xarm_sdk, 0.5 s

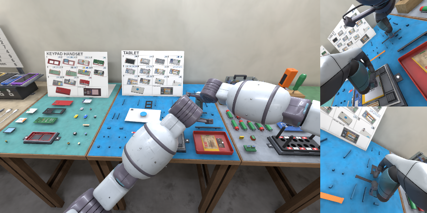R 916 -190 15, 5 4 -100, 99 -16 4, 3, tips 24 41 133, 27 75 135, 9 54 93. L 733 -40 42, 3 17 -99, -100 -8 -5, 0, tips 24 -45 133, 28 -69 136, 9 -56 79. Base. Camera 237 3 556, 80 3 -60, 4 -100 0
right.set_servo_cartesian([915.7, -190.1, 15.4, 177.5, -2.7, 80.9])
right.set_gripper_position(20)
right.move_thumb(24.1, 41.4, 132.9)
right.move_index(26.7, 75.1, 135.2)
right.move_middle(8.8, 54.3, 92.9)
left.set_servo_cartesian([732.5, -39.9, 41.6, -177.3, 9.5, -84.7])
left.set_gripper_position(0)
left.move_thumb(24.1, -45.5, 133.5)
left.move_index(27.6, -68.7, 135.6)
left.move_middle(8.9, -56.0, 79.0)
base.move(0.0, 0.0, 0.0)

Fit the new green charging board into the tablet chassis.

right.set_servo_cartesian([915.6, -189.8, 15.0, 177.4, -2.7, 81.0])
right.move_thumb(24.0, 40.8, 132.7)
right.move_index(26.7, 75.4, 135.5)
right.move_middle(8.8, 54.2, 92.7)
left.set_servo_cartesian([703.0, -73.7, 22.6, -177.7, 7.6, -84.8])
left.set_gripper_position(4)
left.move_thumb(25.1, -48.5, 132.5)
left.move_index(27.6, -65.7, 134.1)
left.move_middle(8.9, -54.9, 81.6)
